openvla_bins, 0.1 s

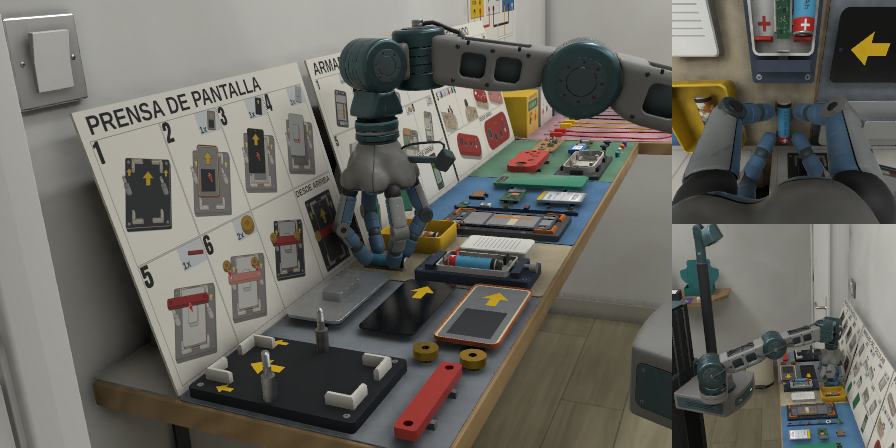R 70 38 1055, 8 95 29, -95 16 -26, 40, tips 0 -30 157, 30 0 157, 0 29 157, -29 0 157. Camera 379, -8 -95 -30

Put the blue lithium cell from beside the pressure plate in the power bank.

128 128 128 128 128 128 61 128 130 128 126 128 128 128 126 128 130 128 128
